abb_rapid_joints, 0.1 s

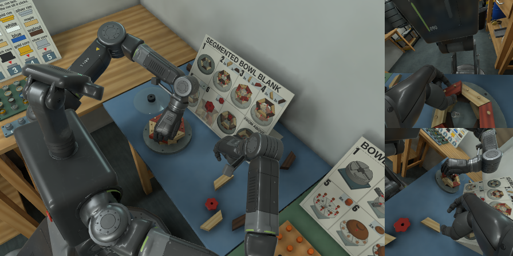R joints 102 62 -80 106 123 -77 -46, 422 -202 127, 0 0 -100, -3 100 0, 22, tips 15 22 124, 15 73 125, 6 44 74, -10 40 66, -21 39 59. L joints 115 21 -108 98 143 -84 -78, 335 54 67, -11 25 -96, 87 50 3, 11, tips 17 -28 124, 15 -64 125, 7 -45 63, -10 -43 56, -22 -42 51. Torso joints 207. Base. Camera 59 -530 931, 36 50 -79, 80 -59 -1
T_ROB_R: MoveAbsJ [102.4,61.5,-79.6,106.4,123.0,-77.2,-46.0], vmax, fine, tool0;
T_ROB_R: g_MoveTo 21.7;
T_ROB_R: Set_thumb [14.6,21.5,124.3];
T_ROB_R: Set_index [15.4,72.6,125.5];
T_ROB_R: Set_middle [6.4,43.8,74.4];
T_ROB_R: Set_ring [-10.0,40.3,66.1];
T_ROB_R: Set_little [-21.4,39.3,59.2];
T_ROB_L: MoveAbsJ [114.7,21.2,-107.7,98.3,142.6,-84.2,-78.3], vmax, fine, tool0;
T_ROB_L: g_MoveTo 11.3;
T_ROB_L: Set_thumb [16.6,-27.8,124.0];
T_ROB_L: Set_index [15.3,-63.5,124.9];
T_ROB_L: Set_middle [6.7,-44.8,62.8];
T_ROB_L: Set_ring [-10.5,-42.6,55.9];
T_ROB_L: Set_little [-21.9,-41.6,50.9];
Set_torso [207.2];
Set_base [0.0,0.0,0.0];

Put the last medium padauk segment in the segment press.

T_ROB_R: g_MoveTo 21.6;
T_ROB_R: Set_thumb [14.8,20.9,124.3];
T_ROB_R: Set_index [15.4,72.5,125.4];
T_ROB_R: Set_middle [6.4,43.6,73.8];
T_ROB_R: Set_ring [-10.0,40.3,65.7];
T_ROB_R: Set_little [-21.3,39.3,59.3];
T_ROB_L: MoveAbsJ [114.3,21.3,-107.9,98.1,142.3,-84.2,-78.5], vmax, fine, tool0;
T_ROB_L: g_MoveTo 0.0;
T_ROB_L: Set_thumb [18.4,-42.7,119.9];
T_ROB_L: Set_index [17.6,-50.4,120.5];
T_ROB_L: Set_middle [6.7,-44.9,62.8];
T_ROB_L: Set_ring [-10.7,-42.8,55.5];
T_ROB_L: Set_little [-21.5,-41.5,50.9];
